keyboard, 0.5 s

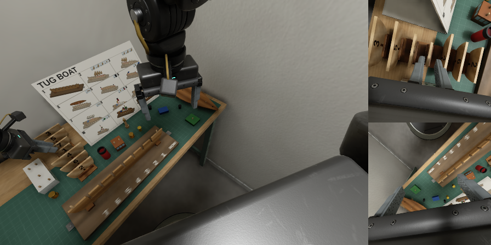R -31 280 262, 0 100 0, -94 0 -33, 110. L -498 510 279, 26 90 35, 81 0 -59, 22. Base. Camera 599, 0 79 61, 100 0 0

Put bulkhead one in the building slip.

L> f35 s1
